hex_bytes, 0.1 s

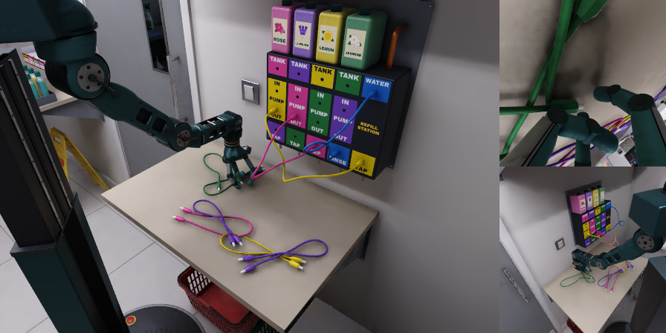R -46 802 1063, 26 80 -54, 35 -60 -72, 36, tips 0 30 106, 21 12 152, -22 13 152. Base. Camera 1713, -1 56 83, 100 2 0

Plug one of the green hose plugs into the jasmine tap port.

8037EA7FD800800800C02800800800800800800800800800800800800
